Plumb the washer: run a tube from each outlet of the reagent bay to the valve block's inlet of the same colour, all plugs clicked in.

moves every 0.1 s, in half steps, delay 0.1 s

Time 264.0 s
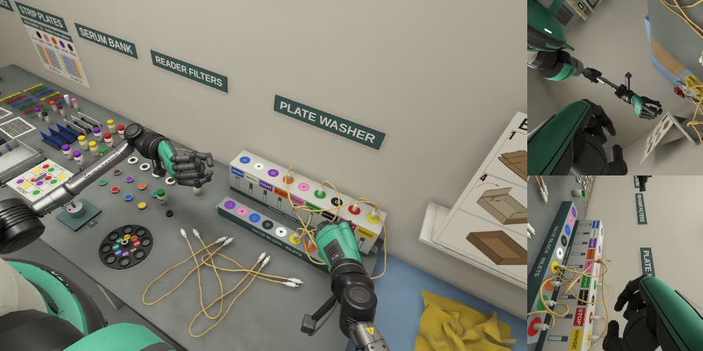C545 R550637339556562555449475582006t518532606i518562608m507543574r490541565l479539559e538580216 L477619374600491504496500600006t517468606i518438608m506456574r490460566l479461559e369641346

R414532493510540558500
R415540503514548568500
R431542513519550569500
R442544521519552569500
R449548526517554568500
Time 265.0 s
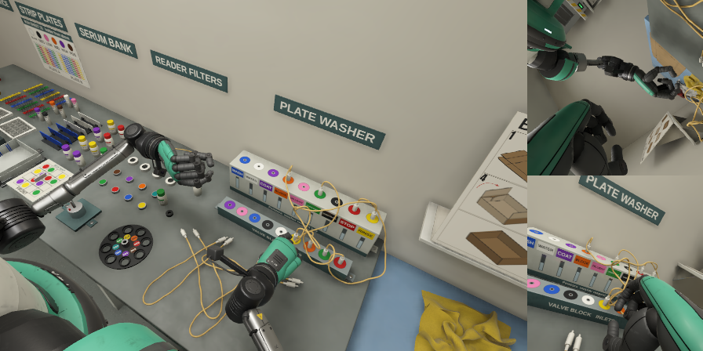C545 R518663347509588547570461559006t518532606i518562608m507543574r490541565l479539559e533619230 L477619374600491504496500600006t517468606i518438608m506456574r490460566l479461559e369641346

R476560513503570548500
R483556509500568540500
R487548507499562530500
R492538506499554521500
R494532503497546514500e452532543
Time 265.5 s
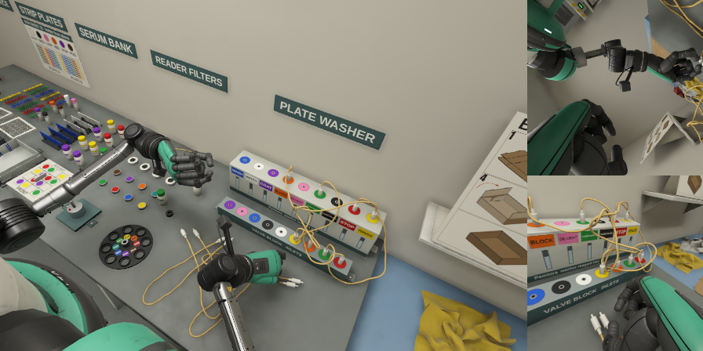C545 R512678349504588547600492505006t518532606i518562608m507543574r490541565l479539559e515641244 L477619374600491504496500600006t517468606i518438608m506456574r490460566l479461559e369641346

R497528503497538511500e462522541
R497522503496534507500e466518537
R499514501496522504500
hold
R500500500500502500500
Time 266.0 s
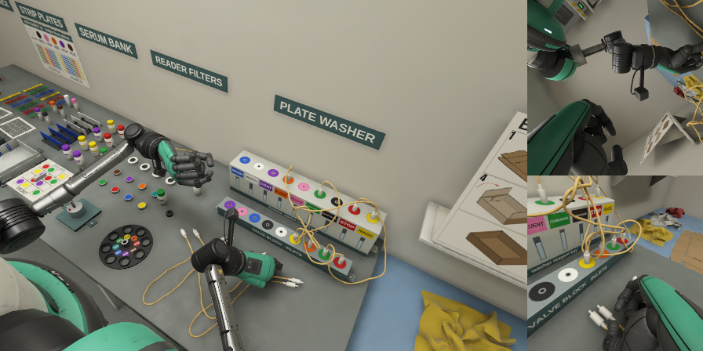C545 R512684350510590543597500477006t518532606i518562608m507543574r490541565l479539559e504647253 L477619375600491504496500600006t517468606i518438608m506456574r490460566l479461559e369641346

hold
R501500499
R503504497500502500500
R506506497500504500500
R506508497500506500500
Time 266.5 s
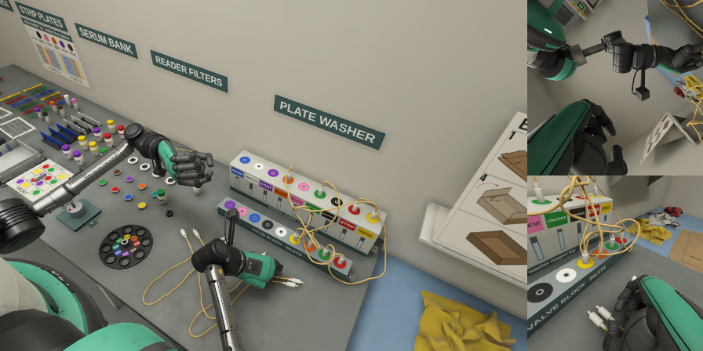C545 R512684349511590543597500475006t518532606i518562608m507543574r490541565l479539559e504647253 L477619374600491504496500600006t517468606i518438608m506456574r490460566l479461559e369641346

R506508497
R503510497500504500500
R504510499
R503510500500502500500
R500510500
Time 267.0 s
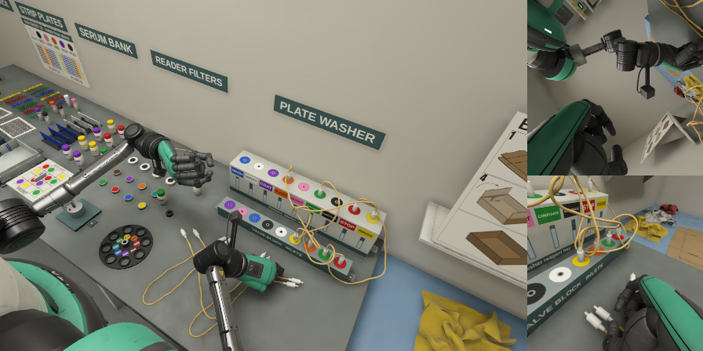C545 R513687349513590542596500472006t518532606i518562608m507543574r490541565l479539559e503648253 L477619374600491504496500600006t517468606i518438608m506456574r490460566l479461559e369641346

R500510500
R500512500
R500512500
R500500500t500500501
hold
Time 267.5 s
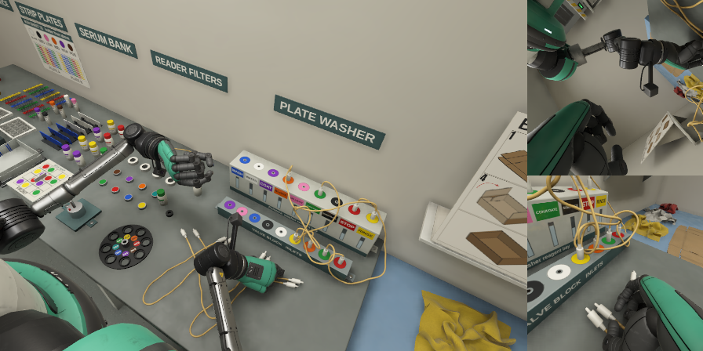C545 R513689349513590542596500471006t518532606i518562607m507543574r490541565l479539559e502648253 L477619374600491504496500600006t517468606i518438608m506456574r490460566l479461559e369641346

Rt499500501
R500500500
hold
hold
hold
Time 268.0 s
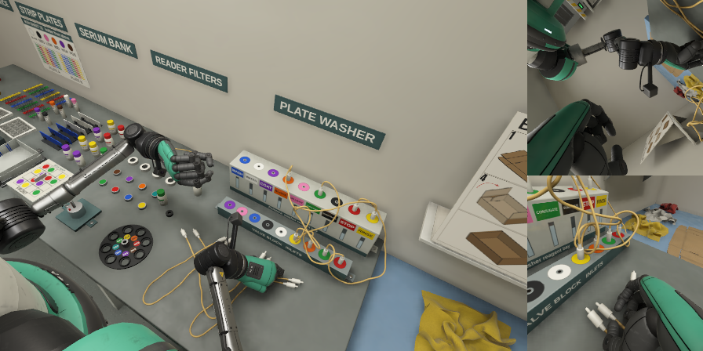C545 R513689349513590542596500471006t518532607i518562608m506543574r490541565l479539559e503648253 L477619374600491504496500600006t517468606i518438608m506456574r490460566l479461559e369641346

Rt500502500i500498500
R499502499t500505500i500495500
hold
Ri501495500
Ri501495500
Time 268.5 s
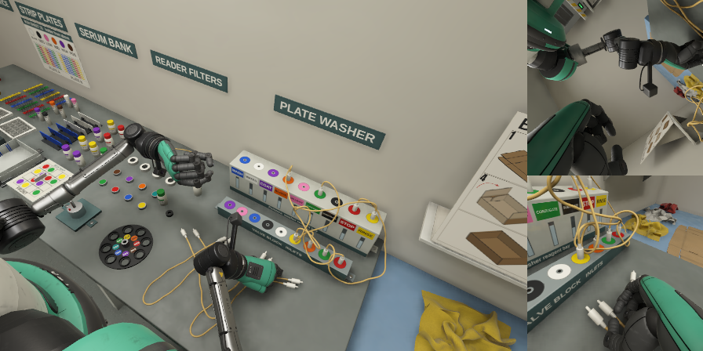C545 R513689349513590542596500471000t518536607i518557608m507543574r490541565l479539559e502648253 L477619374600491504496500600006t517468606i518438608m506456574r490460566l479461559e369641346

Ri500501500
Rt499502500
Rt499499499i500498499
Rt500501498i501494498m500500498r500500499l500500499
R501502499t500504497i501492497m500500497r500500497l500500497
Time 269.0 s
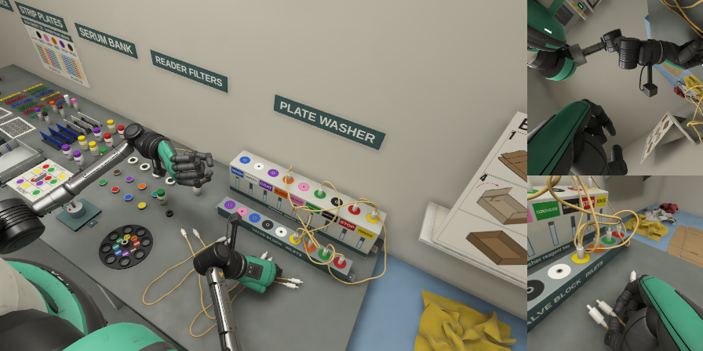C545 R513689349513590542596500471000t518536606i519556607m507544574r490541565l479539559e502648253 L477619374600491504496500600006t517468606i518438608m506456574r490460566l479461559e369641346

Rt500503498i501495498m500500497
Rt500501500i500498500m500500497r500500497
Rm500500497r500500497l501501498
Rt500502499m500500497
Rt500503499i501497499m500500497r500501498l500501498
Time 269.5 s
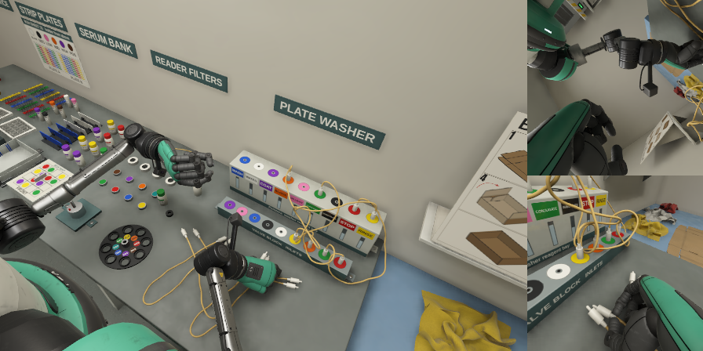C545 R513689348513590542596500471000t518536606i519553607m507544569r490541561l479540555e502648253 L477619374600491504496500600006t517468606i518438608m506456574r490460566l479461559e369641346

hold
Rt500504498m500500498r499501498l500501498
Rt500505498i500496498m500501498
Rt500506498i500495498m500500497r500501498l500501498
Rt500507497i501494497m500501498r500501498
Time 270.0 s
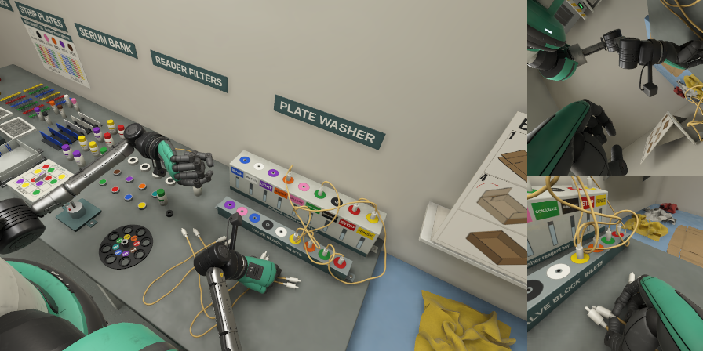C545 R513689348513590542596500471000t518536606i519553607m507544566r490542558l478541553e502648253 L477619374600491504496500600006t517468606i518438608m506456574r490460566l479461559e369641346

R500496500499500501500t501511494i502490494m500500499r500501499
R500486500496500501500t502516491i503486491
R499468493496500501500m500500499r500500499
R496452482l500500499
R490442459503498500500t501513493i502489493r500501499
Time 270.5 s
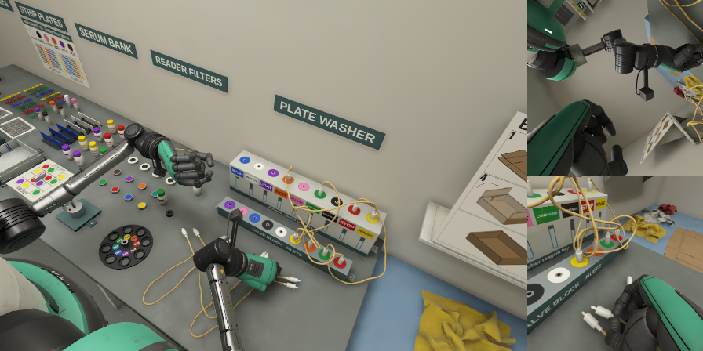C545 R513683347512591540596500471000t518538606i519552607m507545564r490542556l478542552e503647252 L477619375600491504496500600006t517468606i518438608m506456574r490460566l479461559e369641346

R484436434511498497500t501509495i502492495m500501499
R480436418517498494500t501511494i502490494e527482416
R480438415521498493500t501513493i502489493
R483452443516498496500t502514492i503487492
R491468486507496499500t502516491i503486490
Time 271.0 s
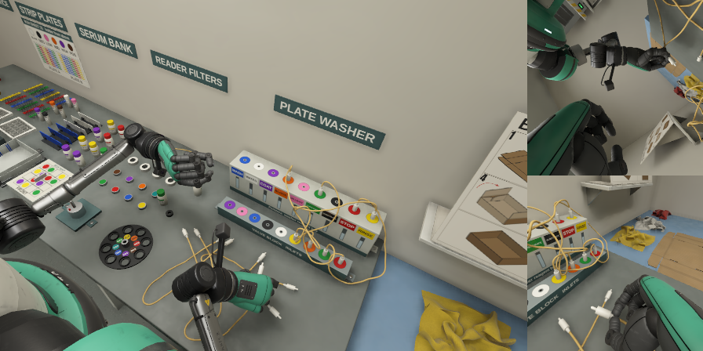C545 R508668330514585551596500474000t518538606i520552608m507546563r490543556l478542551e508644237 L477619374600491504496500600006t517468606i518438608m506456574r490460566l479461559e369641346

R502488541494496500500
R509504585486498503500
R516512600482498504500t502514492i503487492e485516612
R520514593480498506500t502516490i503486490e493502603
R516510561486498503500
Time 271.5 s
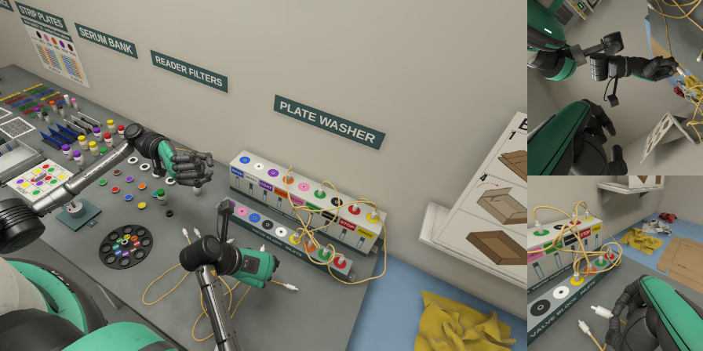C545 R510668345511589544597500476000t518538606i519552608m507546563r490543556l478542551e506646249 L477619375600491504496500600006t517468606i518438608m506456574r490460566l479461559e369641346

R507502524
Rt502515491
Rt501511494i502490494
Rt501507496i502493496
hold
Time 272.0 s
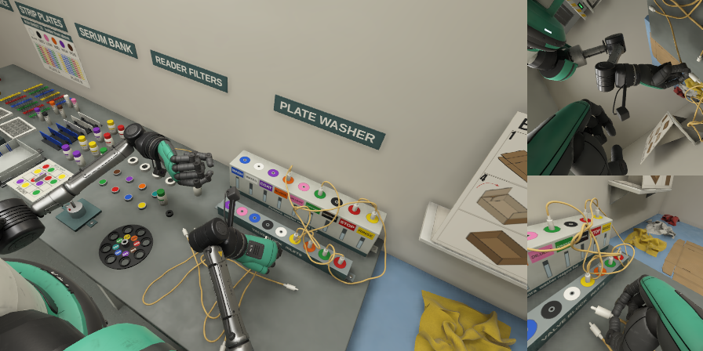C545 R511668350510591540597500476000t518538606i519552608m507546563r490543556l478542551e505646258 L477619374600491504496500600006t517468606i518438608m506456574r490460566l479461559e369641346

hold
Ri496494496
hold
Rt501506497i497495497
Rt502505498i501495497m500499502r500499501l501500501
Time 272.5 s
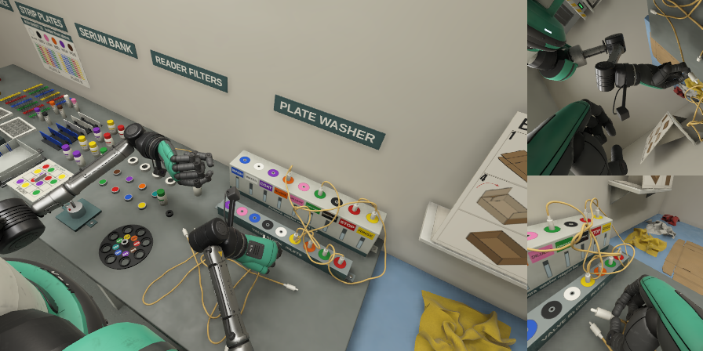C545 R511668350510591540597500476000t516538606i519552608m507546563r490543556l478542551e505646258 L477619374600491504496500600006t517468606i518438608m506456574r490460566l479461559e369641346

R501500499
R507502490t502506497i501494496r500499501l501499501
R515504476499500501500
R530508453496498501500t502508496i501493495
R544512433
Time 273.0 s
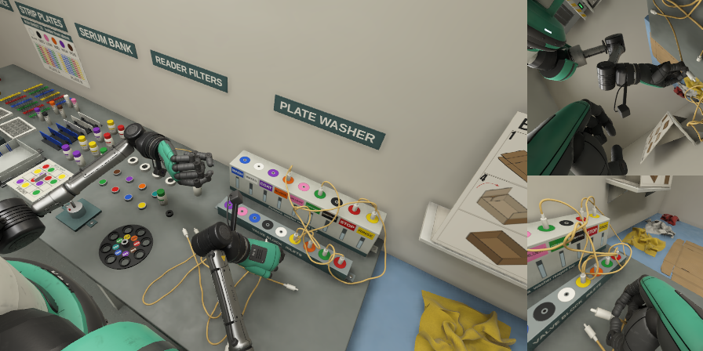C545 R514669347509591539597500476000t516538606i519552608m507545564r490542557l479541552e506646255 L477619375600491504496500600006t517468606i518438608m506456574r490460566l479461559e369641346

R546524422497500500500m500500499r499501499l500501499
R545536421497500500500e531472409
R544544428
R545546440
R554536457500500500500
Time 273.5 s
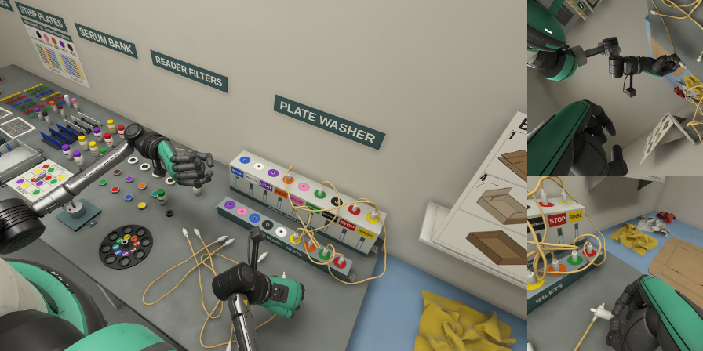C545 R526677327509592538597500477000t516538606i519552608m507545563r489543556l478542551e514640234 L477619374600491504496500600006t517468606i518438608m506456574r490460566l479461559e369641346

R562522471501500501500
R569512479503500500500
R568510483e527466476
R559512486501500499500
R545516491
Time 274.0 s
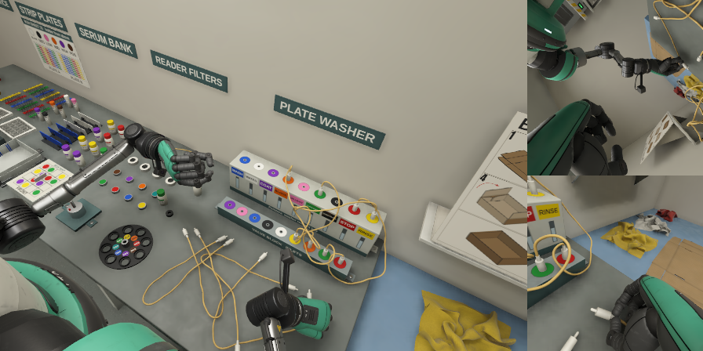C545 R542683321509592539597500478000t516538606i519552608m507545563r489543556l478542551e519632223 L477619374600491504496500600006t517468606i518438608m506456574r490460566l479461559e369641346

R525522494
R511522497
R503518500
R500514500
hold
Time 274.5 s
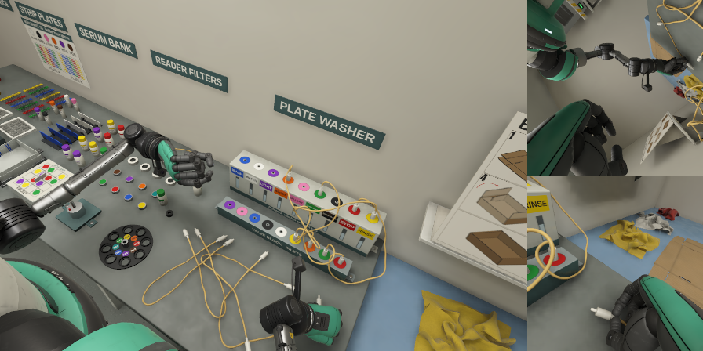C545 R548688320509592539597500478000t516538606i519552608m507545563r489543556l478542551e520630222 L477619374600491504496500600006t517468606i518438608m506456574r490460566l479461559e369641346

hold
hold
Rt502507497i501494496
Rt502502499i500500498m500501503r501498503l501499503
Rt501496501i499508500m500499504r501498507l501497505
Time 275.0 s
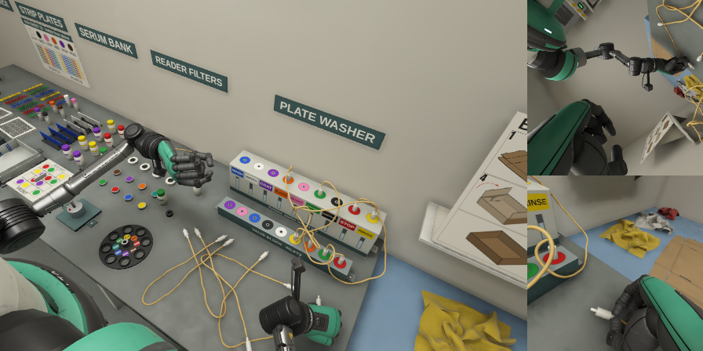C545 R548688320509592539597500478000t516538606i519552608m507545564r489543556l478542551e520630222 L477619374600491504496500600006t517468606i518438608m506456574r490460566l479461559e369641346

Rt501494502i499509500m500499506r500498508l501498504
Rt501493501i499509500l500499503
Rr500499503
Rt500496500i500501500m499500505r500500502l500500502
hold
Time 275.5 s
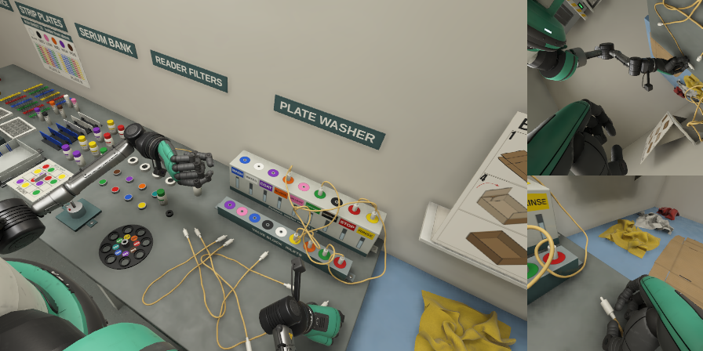C545 R548688320509592539597500478007t518531607i518563607m507544570r490540565l478539557e520630222 L477619374600491504496500600006t517468606i518438608m506456574r490460566l479461559e369641346

Rt500500499l500500503
R501498501t500504498i500498499m500501500r500500499l500500501
R500496503t500507498i500496498m500500497r500500497l501501498
R500492503t500507497i501494497
R501486501t500499501i500501501m500500502r500500501l500500501
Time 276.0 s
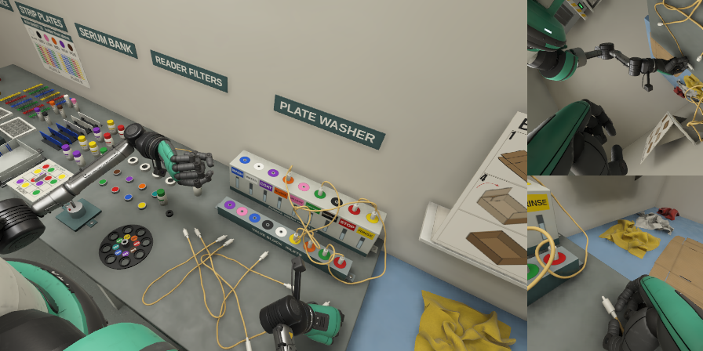C545 R548688320509592539597500478002t518534605i518560607m506544572r490540564l479540557e520631222 L477619374600491504496500600006t517468606i518438608m506456574r490460566l479461559e369641346

R500478500t500496502m500500502
R494470503m500500502
R484460510501502499500m500500501
R465460530503506497500
R439470555504510499500e476548564
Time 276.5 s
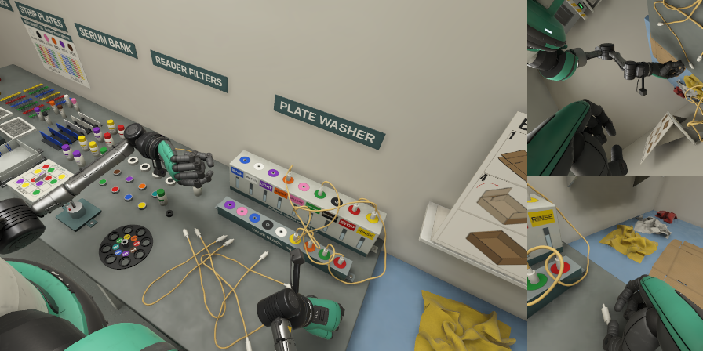C545 R544679323510591540597500476006t518532606i518562608m506543574r490540566l478539559e519632224 L477619374600491504496500600006t517468606i518438608m506456574r490460566l479461559e369641346

R417480575504514499500e461562591
R407488585504516499500e448564606
R406500584506516500500e441554605
R414514575506514500500e442538592
R425522564504510499500e447526577
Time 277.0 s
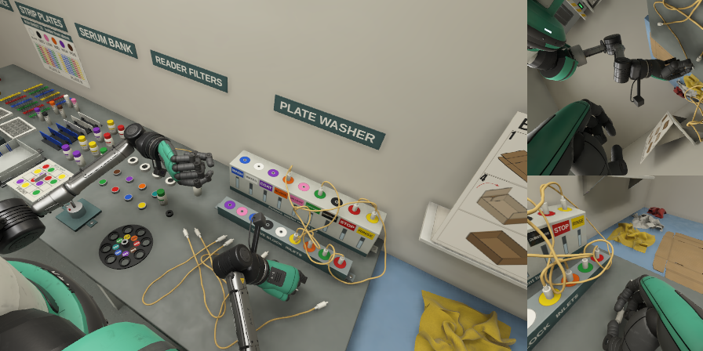C545 R523678341516589542593500464006t518532606i518562608m506543574r490540566l478539559e509644245 L477619375600491504496500600006t517468606i518438608m506456574r490460566l479461559e369641346

R437528555504508499500e451518564
R449528543503506500500e459512550
R465520530
R480512517500502500500
hold
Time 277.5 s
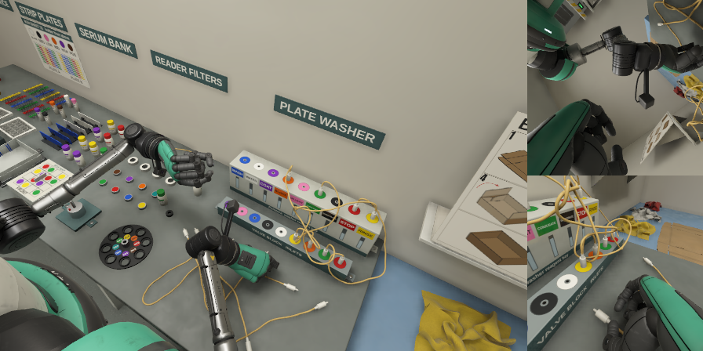C545 R510684353520588543591500459006t518532606i518562608m506543574r490540566l478539559e498649261 L477619375600491504496500600006t517468606i518438608m506456574r490460566l479461559e369641346

hold
hold
R500500500
hold
R501506501
R504514501
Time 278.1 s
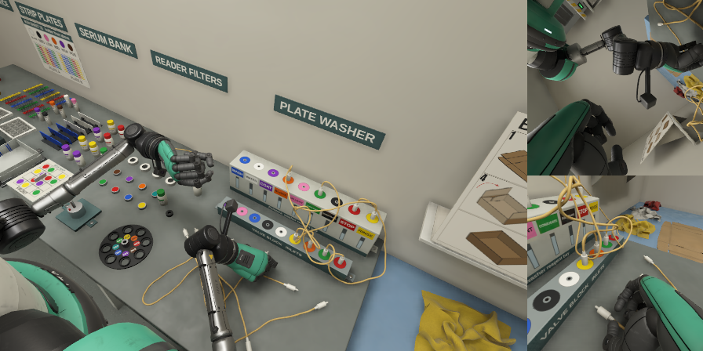C545 R509684354520588543591500458006t518532606i518562608m506543574r490540566l478539559e497649262 L477619374600491504496500600006t517468606i518438608m506456574r490460566l479461559e369641346

R504518499
R501518499
R500514500
R500510500
hold
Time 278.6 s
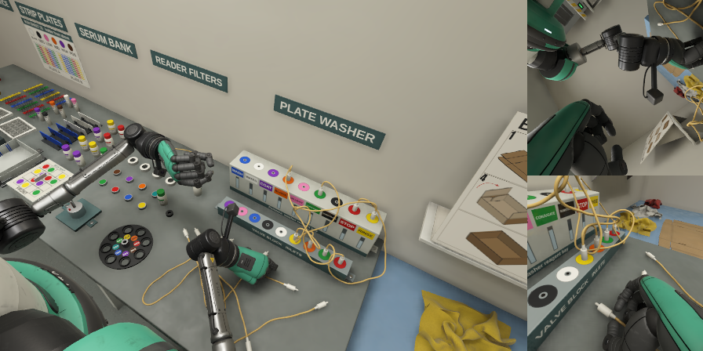C545 R510688354520588543591500458006t518532606i518562608m506543574r490540566l478539559e496649261 L477619374600491504496500600006t517468606i518438608m506456574r490460566l479461559e369641346

hold
R500504500t500505500i500495500
hold
hold
R500502500i500496501
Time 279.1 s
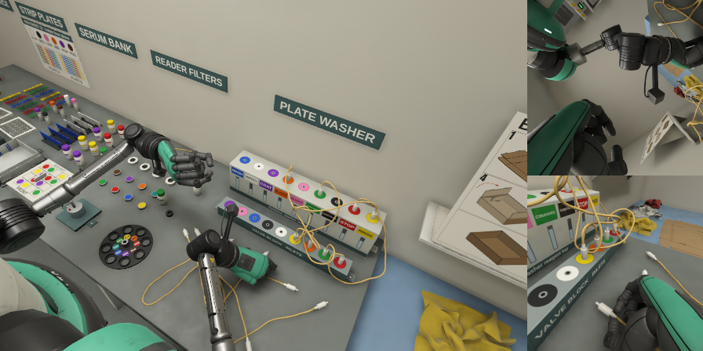C545 R510689354520588543591500458000t518536606i518558607m506543574r490540566l478539559e496649261 L477619374600491504496500600006t517468606i518438608m506456574r490460566l479461559e369641346

Ri500496501
Rt499501500i500496500
Rt499498500i500499500
R499502499t500501499i501497499
R499500499t500504497i501495497m500500497r500500497l501500498
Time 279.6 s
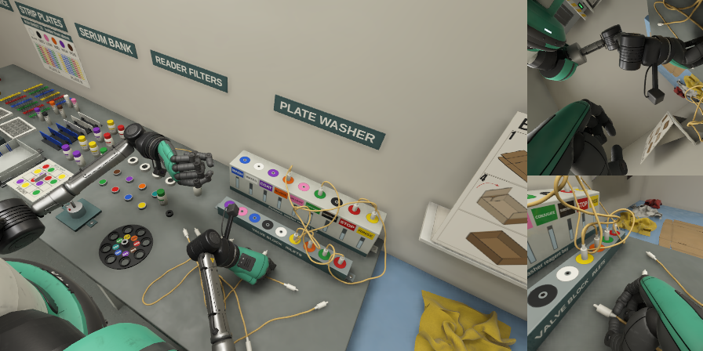C545 R510689354520588543591500458000t518536606i519555608m506543574r490540566l478539559e496649261 L477619374600491504496500600006t517468606i518438608m506456574r490460566l479461559e369641346

Rt500507497i501494497
R500500500t500505498m500500497r500500497l501501497
R500502500t500503499i500498499m500500497r500500497
Rt500502499m500500497l500500498
R500502500m500500497r500500497l500500498
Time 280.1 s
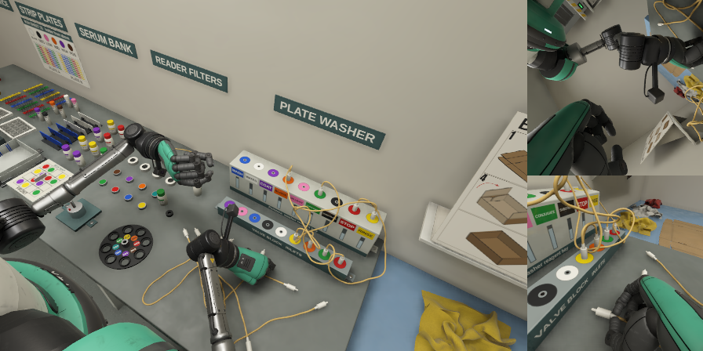C545 R510689354520588543591500458000t518537606i519553607m506543570r490540562l479540556e496649261 L477619374600491504496500600006t517468606i518438608m506456574r490460566l479461559e369641346

Rt500503499i500497499m500500497r500501498l500500498
Rr500501498l500501498
Rt501504498i501496498m500501497r500501498l500501498
Rt501505498i501495498r500501498l500501498
Rt501506498m500501498r500501498l500501498
R500498500t501511495i502491495
R500490500499500501500t502517490i503485490l501500500
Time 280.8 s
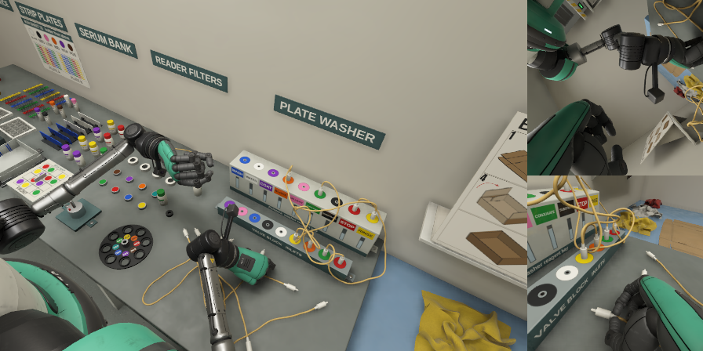C545 R510689354520588543591500458000t518537606i519553607m506545564r490542557l478542552e496649261 L477619374600491504496500600006t517468606i518438608m506456574r490460566l479461559e369641346

R500478500494498503500r499501499
R497464497490490504500t502512493i503489493m500500499l500500499
R496460490484474504500t501508496i501492496m500501498r500501498
R493464482479454504500r500501499
R487472476477436503500e559480460
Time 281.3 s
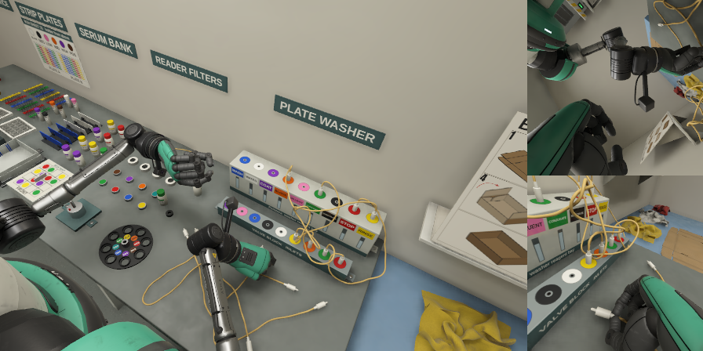C545 R509682352512592536595499470000t517538606i519552608m506545563r490543556l478542551e498648261 L477619375600491504496500600006t517468606i518438608m506456574r490460566l479461559e369641346

R484478473475424500500t501509495
R483482472475418497500t501510494i502491494
R482482470475414494500t501509495i502491495
R480484469476414490500t501510495e566452459
R480482472477414486500t502512493i503489493m500499501
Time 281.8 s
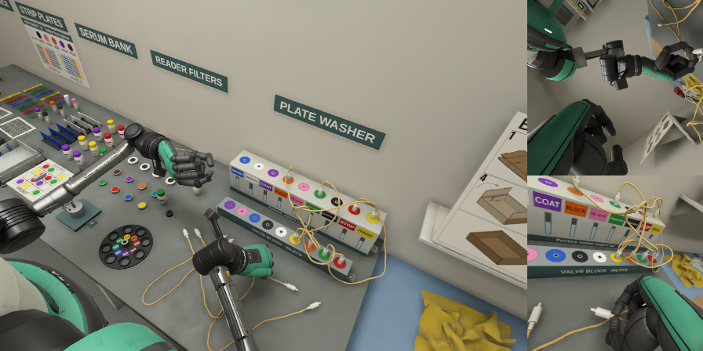C545 R504677344495599514592499540000t517538606i519552608m506546562r490543556l478542550e514641249 L477619374600491504496500600006t517468606i518438608m506456574r490460566l479461559e369641346

R487480473477418480500t502514492i503487492
R500474477476424473500t502516490i503486490
R523464486474432463500t503518489i504484489
R548450494473442451500t502514492i503488492m500501499
R568442503474450441500t501509495i502492495r500500499
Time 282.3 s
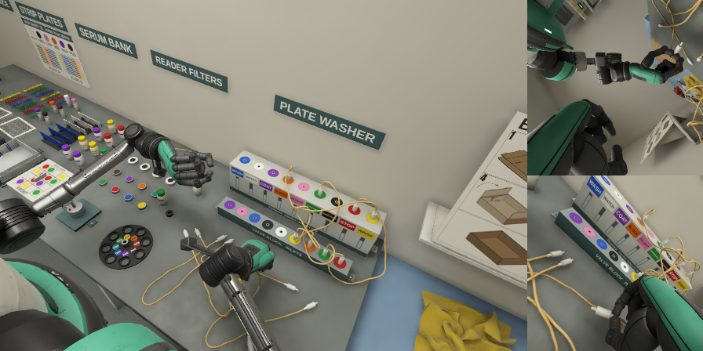C545 R506669338518598493545498589000t518538606i519552608m506545563r490543556l478542550e528629245 L477619374600491504496500600006t517468606i518438608m506456574r490460566l479461559e369641346

R576438508479454436500
R569448521486452435500
R552466541494446438500i502491495
R533488564501438445500t501510494i502490494m500499501
R513506583507430450500t502512493i503489493r500500501e511482503
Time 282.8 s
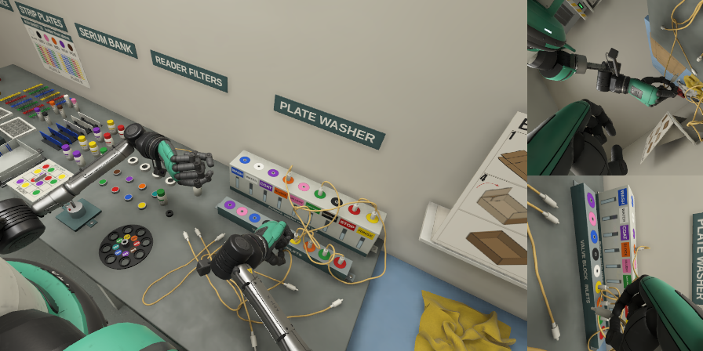C545 R525656345570572501500498600000t517538606i519552608m506546562r490543555l478542550e536619248 L477619374600491504496500600006t517468606i518438608m506456574r490460566l479461559e369641346

R502520595511428458500t502514492i503487491e507488507
R502526595514434463500t502516491i503485490e501496510
R509526582514448472500t503517489i504484489
R516526564511464480500t503519487i504483487
R519522544510480487500
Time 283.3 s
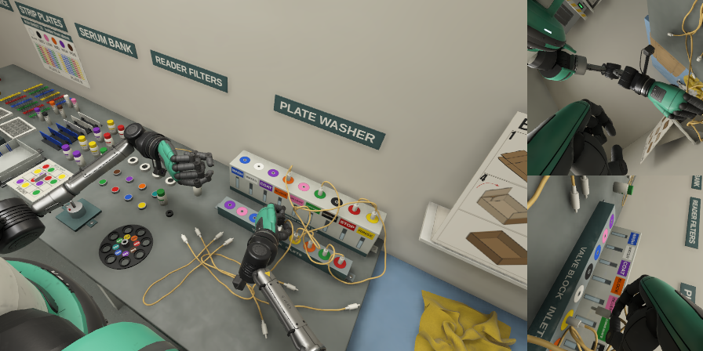C545 R528659369577543547448501585000t518539606i519552608m506545563r490543556l478542550e537617251 L477619375600491504496500600006t517468606i518438608m506456574r490460566l479461559e369641346

R516516527
R509510514504498499500t503517489i504484489
Rt502513492i503488492m500501499r500500499
Rt501509495i502491495
hold
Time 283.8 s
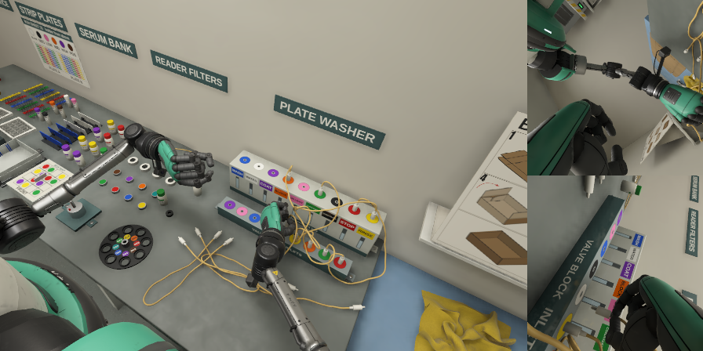C545 R531662374576537553443500582000t518538606i519552608m506545562r490543556l478542550e535619253 L477619374600491504496500600006t517468606i518438608m506456574r490460566l479461559e369641346

hold
hold
hold
hold
R489506497501500499500
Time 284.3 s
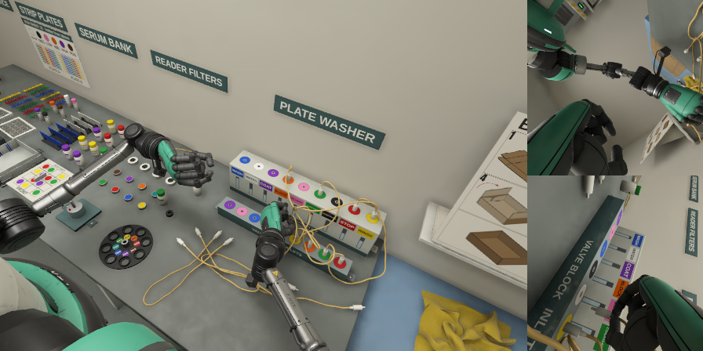C545 R531662374576537553443500582000t517538606i519552608m506546562r490543555l478542550e535619253 L477619374600491504496500600006t517468606i518438608m506456574r490460566l479461559e369641346

R480512497504500499500
R480514497504500499500
R490510499503500497500
R496508499
hold
